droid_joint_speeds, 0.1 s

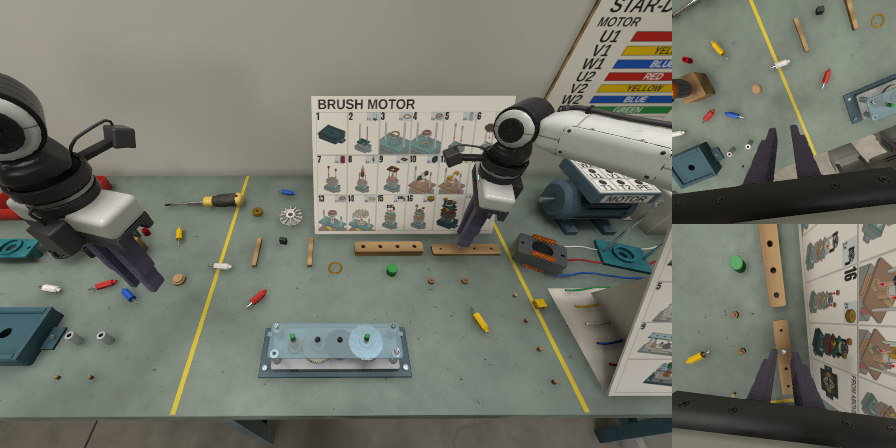R joints 85 42 -96 78 88 -80 -38, 542 -274 55, 0 0 -100, 97 -26 0, 22. L joints 122 64 -123 121 100 -80 38, 378 289 151, 0 0 -100, -25 -97 0, 22. Torso joints 382. Base. Head 0 48. Camera 149 0 530, 67 0 -74, 0 -100 0

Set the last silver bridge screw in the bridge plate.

[-0.11, -0.02, -0.01, -0.05, -0.06, 0.10, -0.01, 0.83, 0.00, 0.00, 0.00, 0.00, 0.00, 0.00, 0.00, 0.83, 0.000, 0.000, 0.000, 0.00, 0.00, 0.00]
